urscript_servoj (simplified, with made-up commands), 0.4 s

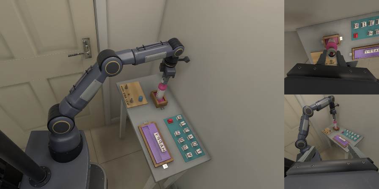R joints 4 -12 -6 98 42 88 101, 344 -179 395, 21 86 -46, 94 -31 -14, 110. L joints 14 41 -4 40 -17 93 163, 573 437 200, 0 0 -100, 3 -100 0, 32. Torso joints 433. Base. Camera 307 -240 944, 14 60 -79, 99 -8 11
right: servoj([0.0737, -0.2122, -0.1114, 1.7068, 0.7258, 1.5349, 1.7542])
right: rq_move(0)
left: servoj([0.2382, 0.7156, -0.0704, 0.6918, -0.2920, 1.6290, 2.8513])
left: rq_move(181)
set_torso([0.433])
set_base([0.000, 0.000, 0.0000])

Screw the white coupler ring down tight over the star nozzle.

left: servoj([0.2482, 0.7145, -0.0742, 0.7571, -0.2872, 1.5628, 2.8585])
left: rq_move(192)
set_base([0.000, 0.000, -0.0003])
